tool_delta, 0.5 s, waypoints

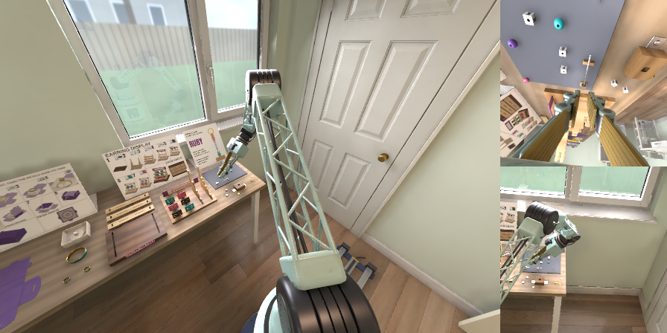R -187 705 855, -53 71 -45, 65 0 -76, 18. Base. Camera 790, 0 60 80, 100 0 0

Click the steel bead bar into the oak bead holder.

R532499535503498502500 B500500500
